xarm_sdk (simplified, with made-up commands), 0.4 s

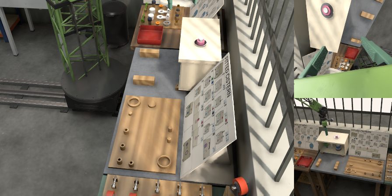R 791 128 1155, 1 0 -100, -22 -98 0, 104. Base. Camera 1701 -682 1819, -58 39 -71, 58 82 -2
arm.set_servo_cartesian([791.1, 128.5, 1154.6, -180.0, -0.3, -12.7])
arm.set_gripper_position(850)
base.move(0.0, 0.0, 0.0)

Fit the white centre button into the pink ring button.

arm.set_servo_cartesian([775.7, 125.7, 1151.0, -180.1, 0.1, -12.8])
base.move(0.0, 0.1, 0.0)
